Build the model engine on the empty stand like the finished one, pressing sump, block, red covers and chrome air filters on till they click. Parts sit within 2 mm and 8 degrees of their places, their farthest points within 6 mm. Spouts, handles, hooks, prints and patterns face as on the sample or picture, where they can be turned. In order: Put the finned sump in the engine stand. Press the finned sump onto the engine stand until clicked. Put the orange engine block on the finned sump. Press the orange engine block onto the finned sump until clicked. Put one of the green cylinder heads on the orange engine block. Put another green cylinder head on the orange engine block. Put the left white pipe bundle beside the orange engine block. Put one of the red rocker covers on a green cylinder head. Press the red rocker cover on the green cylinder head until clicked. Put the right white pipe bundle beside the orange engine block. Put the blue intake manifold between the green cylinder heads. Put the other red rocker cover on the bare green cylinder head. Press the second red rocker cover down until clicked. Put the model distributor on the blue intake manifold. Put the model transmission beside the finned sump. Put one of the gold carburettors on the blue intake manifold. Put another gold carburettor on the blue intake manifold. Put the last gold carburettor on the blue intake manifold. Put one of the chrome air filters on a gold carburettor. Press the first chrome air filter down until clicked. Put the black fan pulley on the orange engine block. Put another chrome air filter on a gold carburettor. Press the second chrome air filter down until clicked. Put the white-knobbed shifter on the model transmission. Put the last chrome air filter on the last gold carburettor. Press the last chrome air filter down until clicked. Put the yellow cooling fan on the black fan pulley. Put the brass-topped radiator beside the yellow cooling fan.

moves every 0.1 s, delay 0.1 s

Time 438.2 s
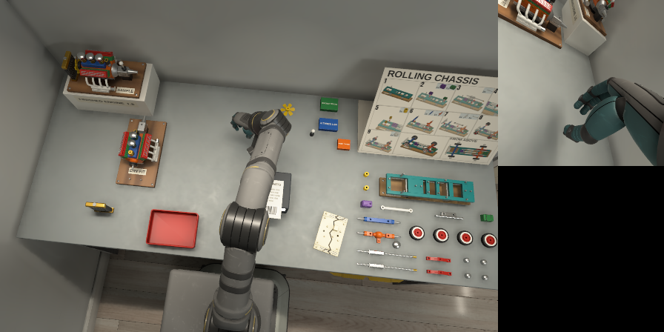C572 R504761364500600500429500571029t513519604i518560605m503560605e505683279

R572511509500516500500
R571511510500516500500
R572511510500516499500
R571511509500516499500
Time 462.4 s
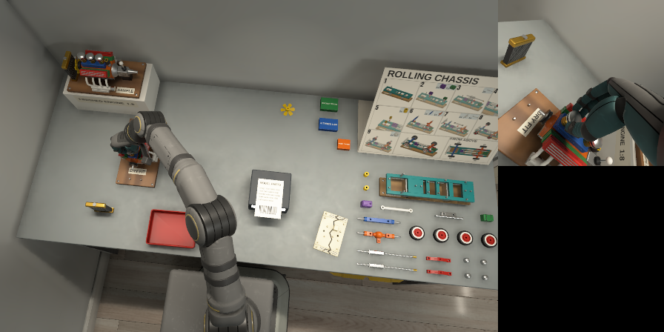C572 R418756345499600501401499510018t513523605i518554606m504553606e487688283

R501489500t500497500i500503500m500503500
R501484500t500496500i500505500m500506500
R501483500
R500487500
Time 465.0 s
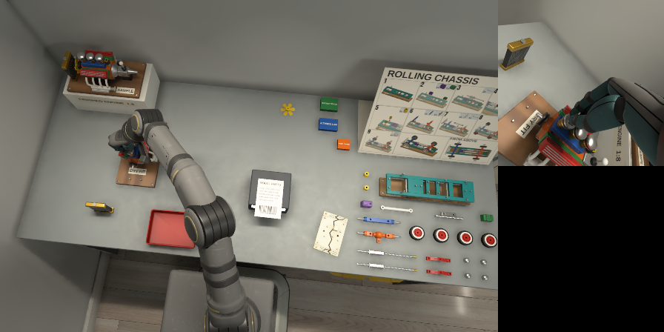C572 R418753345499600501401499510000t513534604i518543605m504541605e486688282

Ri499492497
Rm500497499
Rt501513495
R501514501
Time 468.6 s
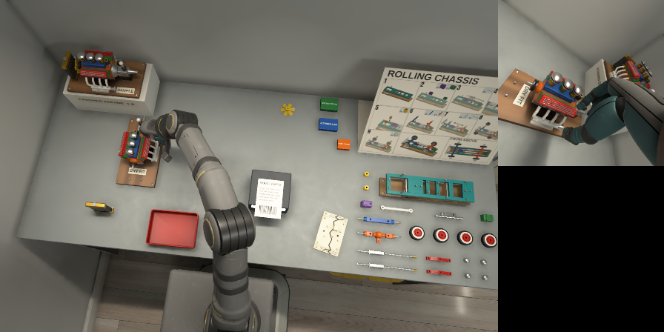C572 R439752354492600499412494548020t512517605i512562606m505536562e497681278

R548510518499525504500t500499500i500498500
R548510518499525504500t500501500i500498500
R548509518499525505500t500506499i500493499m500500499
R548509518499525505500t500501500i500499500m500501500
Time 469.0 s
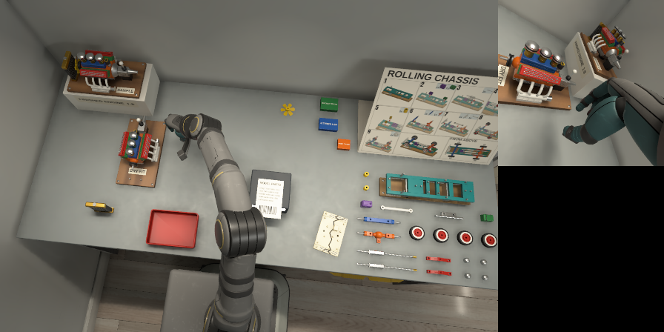C572 R452755359488599500427491568018t513517604i513559605m505536562e502680276

R548510518499525505500t500501500i500502500
R548510518498525504500m500500501
R548510518498525504500
R548509518498525504500
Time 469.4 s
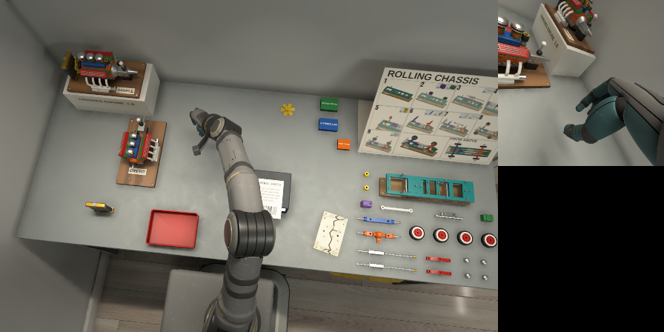C572 R469759366482598503452489587016t513520604i513559605m505537563e506680275

R548509518499525504500
R547510518499525504500
R547510517499525505500
R547510518499525505500
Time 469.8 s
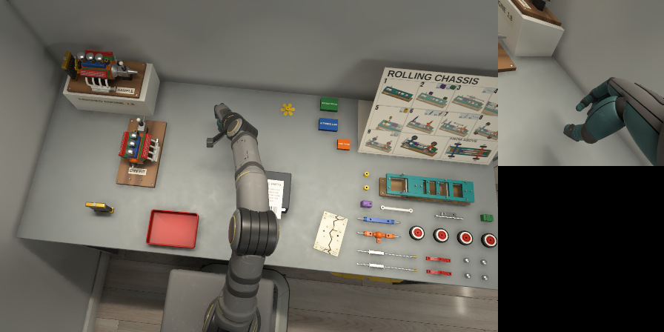C572 R484762372479597506479489597016t513520604i513559605m505537563e508681276

R547509518499526504500
R547510518499526504500
R546510518499525504500
R547510517499525504500
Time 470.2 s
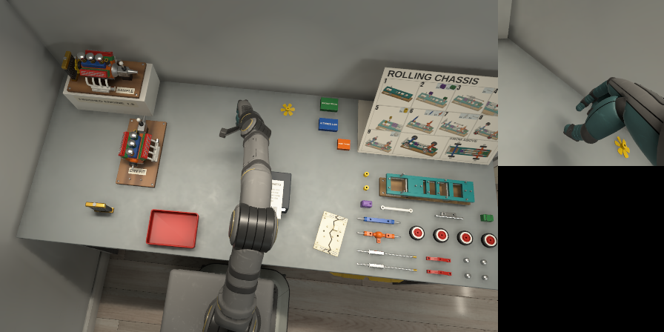C572 R497765377476597511504490599016t513520604i513559605m505537563e508684278

R547510517499525504500
R547509517499525504500
R547509518499526505500
R547510518498525505500
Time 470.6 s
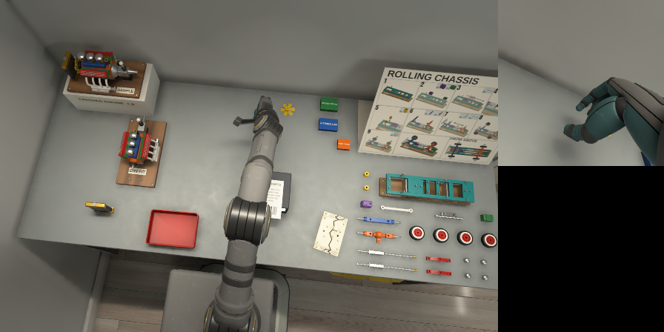C572 R512768383475596516532492594016t513520604i513559605m505537563e505688282

R547510518498525504500
R546509518499525504500
R543510516499524503500
R538511515500522503500
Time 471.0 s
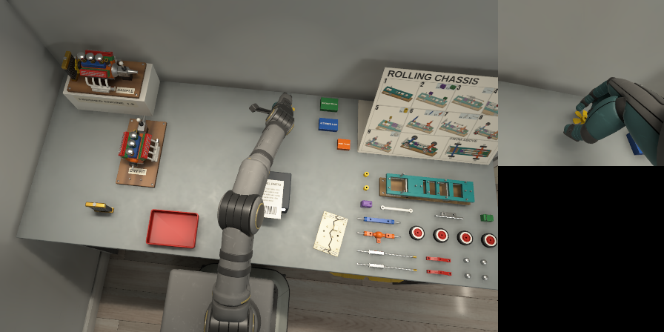C572 R529772390475594522560498580016t513520604i513559605m505537563e502698288

R528511511500516502500
R519510507500511502500
hold
R505504501
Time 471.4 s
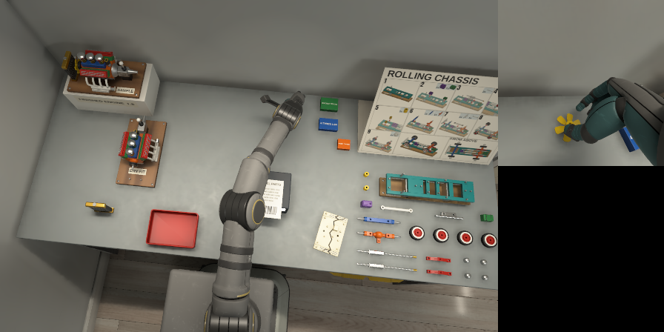C572 R538775393477594525574500568016t513520604i513559605m505537563e502710292

hold
hold
R500499500
hold
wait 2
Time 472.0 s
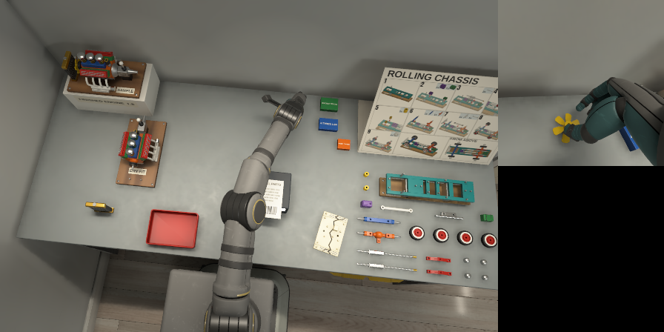C572 R539776394477594526574500567016t513520604i513559605m505537563e503711293

hold
R499499500
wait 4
R501503499
R501506499
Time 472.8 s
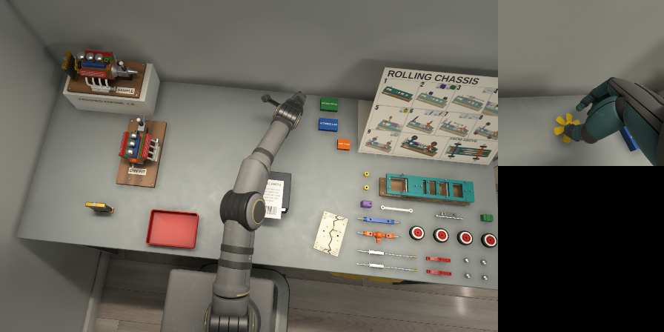C572 R539776394477594526574500567016t513520604i513559605m505537563e503711293

R501512499
R500515500
R500516500
R500513500
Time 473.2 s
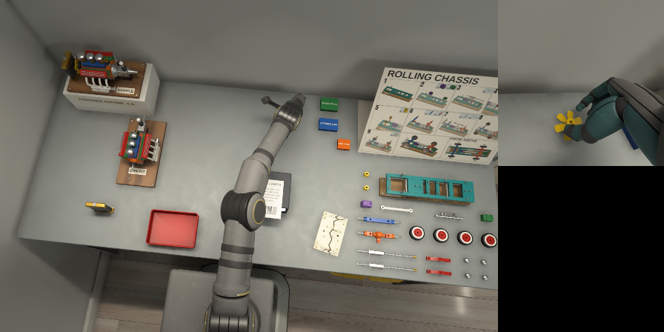C572 R539779394477594526574500567016t513520604i513559605m505537563e503713293

R501508499
hold
hold
R500500500
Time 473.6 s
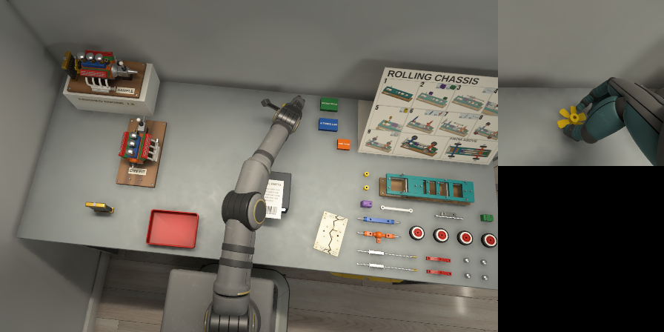C572 R539782394477594526574500567016t513520604i513559605m505537563e503715293

R500500500
hold
Rt500505500i500495500
hold
Rt500505500i500495500
Rt500504500i500495500
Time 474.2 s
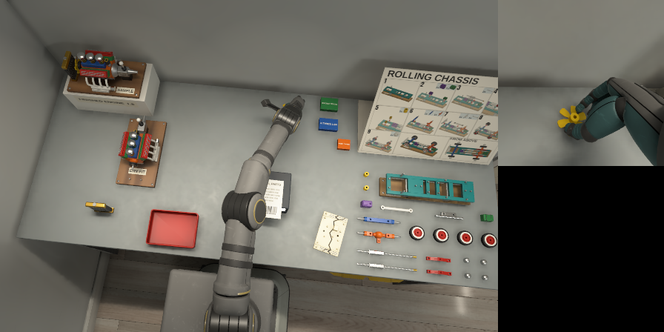C572 R539782394477594526574500567013t513522604i513557605m505537563e503715293

Rt500503500i500495500
Rt500504500i500495500
Rt500504500i501495500
Rt500504500
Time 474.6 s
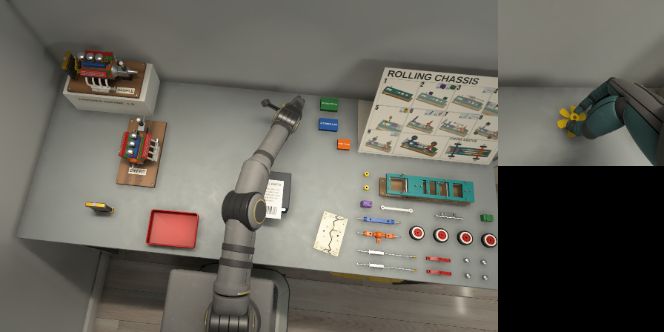C572 R539782394477594526574500567005t513526604i513551605m505536563e503715293

Rt500503499i501496499m500500499
Rt500507498i501492497m500500498
Rt500509497i501490496m500500497
Rt501509497
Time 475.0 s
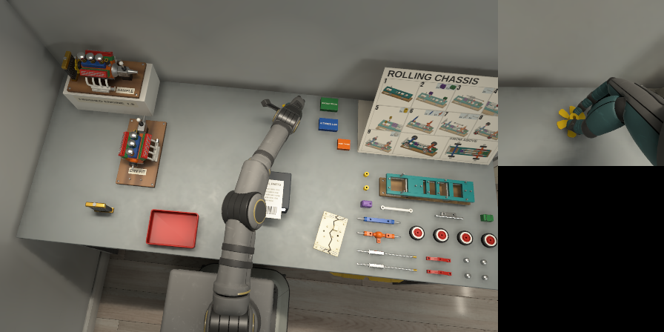C572 R539782394477594526574500567003t513527605i514550606m505537562e503715293

Rt501511497i501490497m500500497
hold
Rm500500497
hold
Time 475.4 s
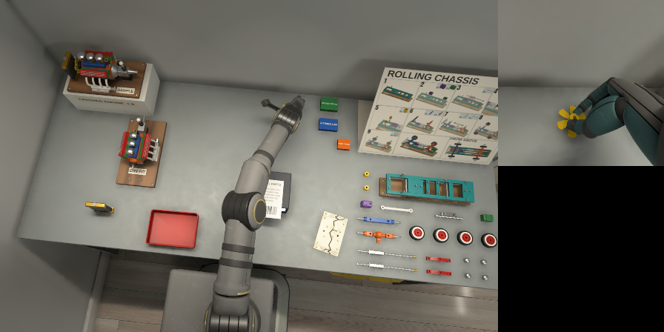C572 R539782394477594526574500567002t513528604i513549606m505537559e503715293

hold
R500493500500499499500t501510497m500500497
R500485500500498497500
R500468500501496494500
R499454499502493490500m500500498
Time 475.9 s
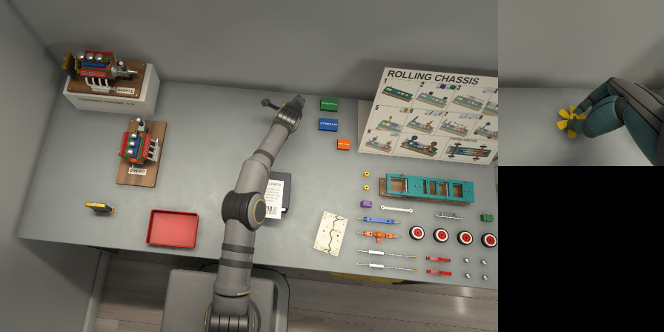C572 R539781394478594525574499567002t513528605i513549606m505537555e503714293

R495446497503490485500
R490446495503487482500
R480458490503485480500
R472473485503485479500
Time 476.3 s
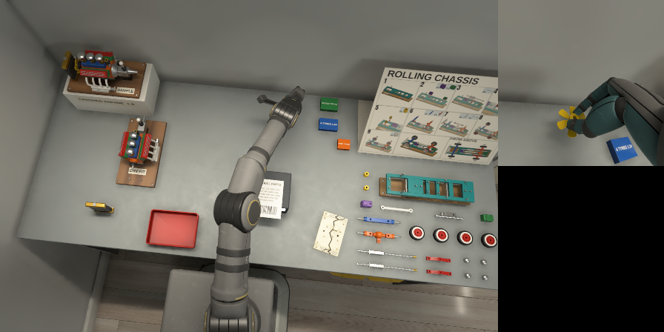C572 R538766393488596527566488574002t513528605i513549606m506537553e499702290

R464487481503485479500
R460495479503485479500
R458498478502485479500
R458500477502484479500
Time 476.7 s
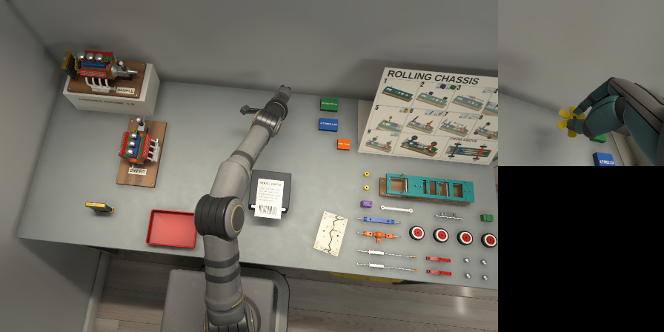C572 R528759388506595530548471583002t513528605i513549606m506537553e490690284

R457500477502484479500
R458501477502484479500
R457501477502485480500e468490480
R457501476502484480500e469492480
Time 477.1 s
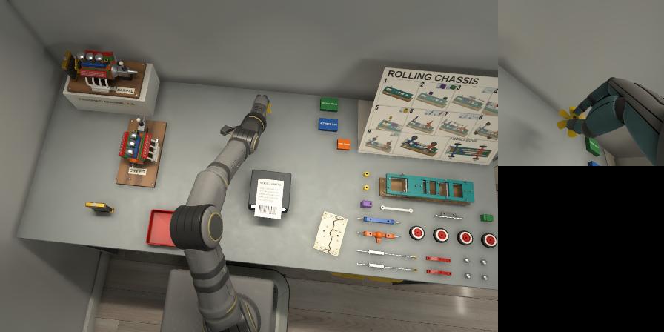C572 R517759382521592534527461588002t513528605i513549606m506537553e479685278

R456501476502484480500e470493478
R455501475502483480500
R455501475501483480500
R455501475501483481500
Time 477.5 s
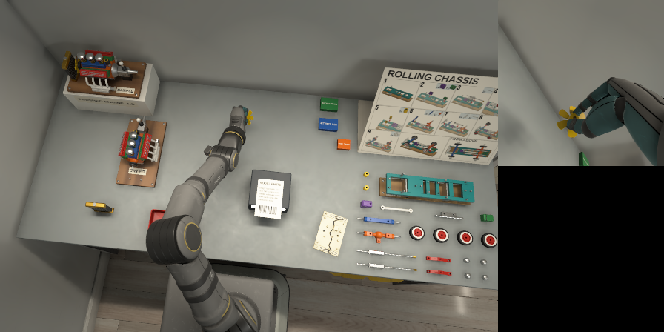C572 R501759373536583542498455589002t513528605i513549606m506537553e469682271

R455501475501483481500
R454501475501483481500
R454501474501483481500
R453501473501483481500
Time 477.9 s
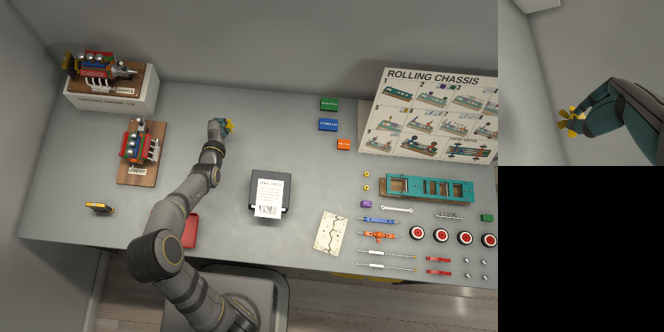C572 R486759365544574551472457586002t513528605i513549606m506537553e461681263

R452501473501482482500
R451501472501481482500
R450501472501481483500
R450501471501481483500e484501470
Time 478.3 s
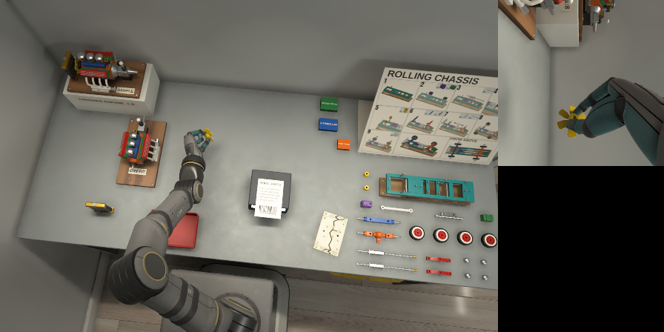C572 R471759357547563561447465577002t513528605i513549606m506537553e454681254

R449501471501481483500
R449501471501480483500
R448501470501480483500t502510497m500501499
R447501470502479484500
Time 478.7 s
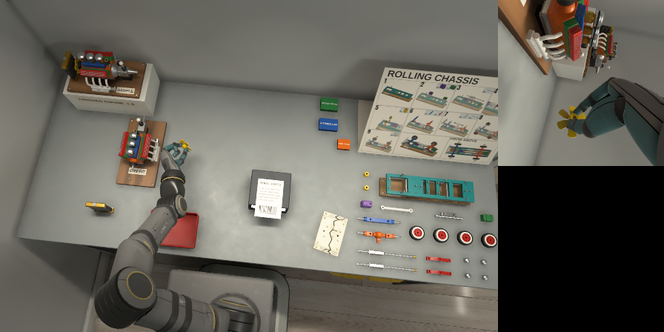C572 R454759348544554572426476563002t513528605i513549606m506537553e449681245

R447501469502479485500
R446501469502479486500
R446501469503479486500
R446502469503479486500
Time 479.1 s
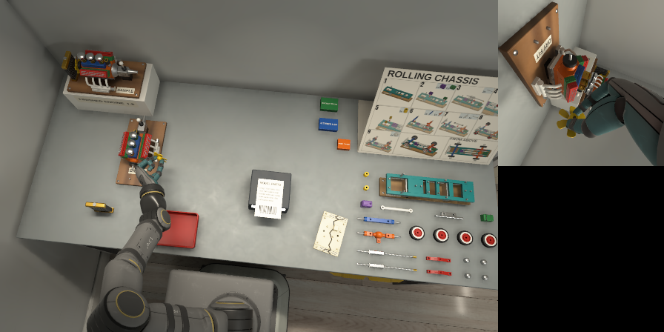C572 R436759338535545582410490543003t513528605i513549606m506538552e447681236

R453510473503479487500
R461519479503480488500
R476527490502484490500
R487530500502488492500
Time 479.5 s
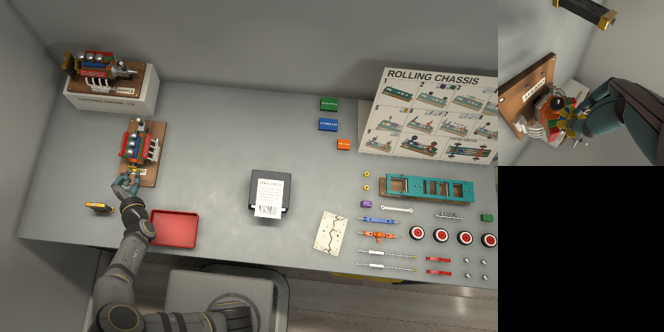C572 R420761329521537590402503521003t514528605i513549606m506538552e445683230

R496524507
R501515510500496498500
hold
hold
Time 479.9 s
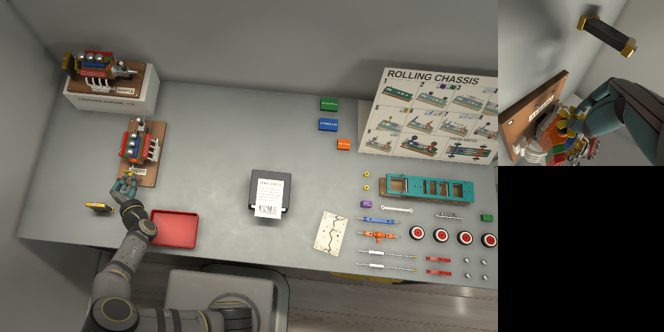C572 R416770330514534593401510511003t514528605i513549606m506538552e441689233

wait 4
R501500501
R502500501
hold
hold
hold
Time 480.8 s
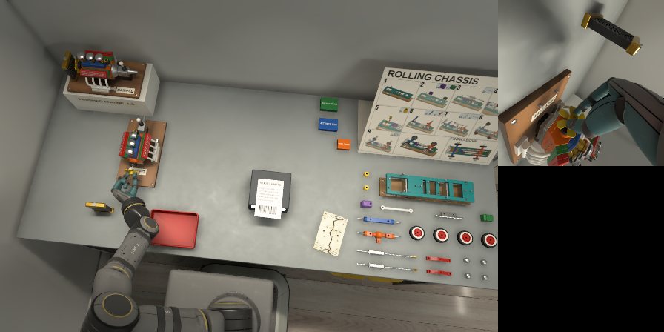C572 R416770331513535593401510510003t514528605i513549606m506538552e441689235

hold
R500499501501499498500
R500499502501498496500
hold
R501499503500499497500
hold
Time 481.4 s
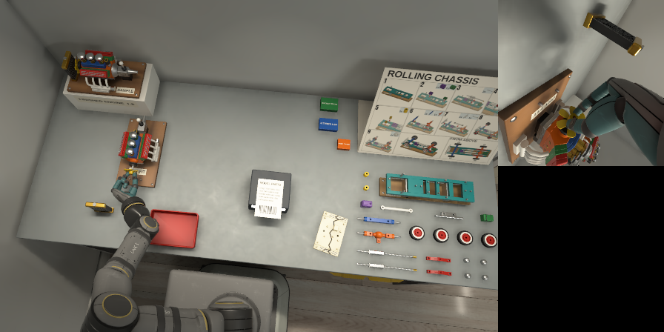C572 R416770331513534593401513509003t514528605i513549606m506538552e441689235

R501500503
R501500504
R502500506
R502499507
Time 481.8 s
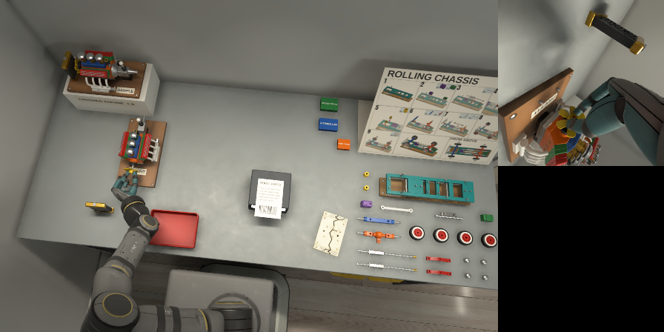C572 R416770332513533593401514509003t514528605i513549606m506538552e441689235

R502499508
R501500508
R501500507
hold
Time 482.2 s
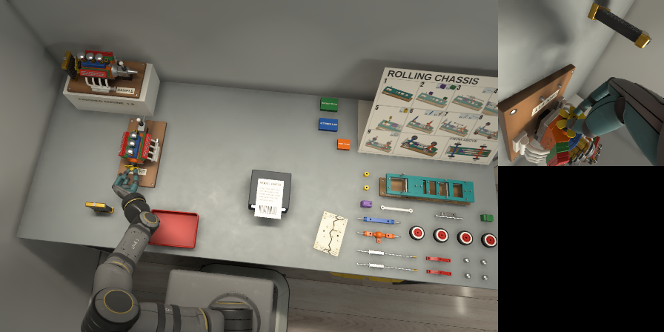C572 R416770334513534593401514509003t514528605i513549606m506538552e441690237

hold
hold
Rt500507498i501493498
Rt500503499i500497499
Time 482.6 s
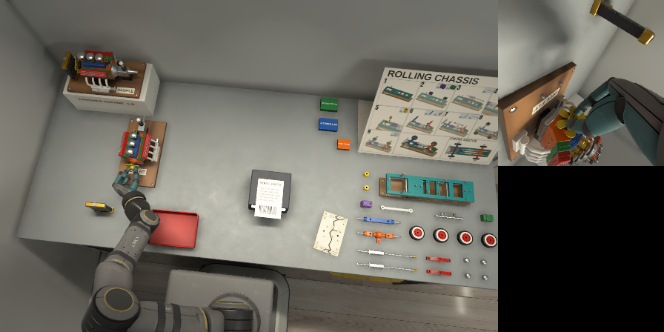C572 R417770335513534593401514509003t514528605i513549606m506538552e441690238

Rt500499500i500501500
Rt500499500i500501500
Rt500498500i500502500
Rt500498500i500502500
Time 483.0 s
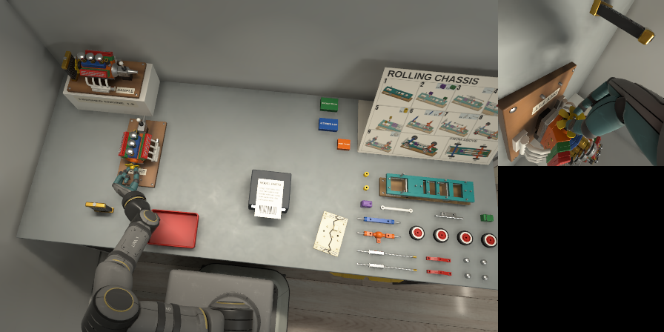C572 R416770335513534593401514509005t514526605i513550606m506538552e441690238

Rt500494500i499507500m500500501
Rt500491500i500508500m500500502
Rt500493500m500499506
Rt499498500m500497506
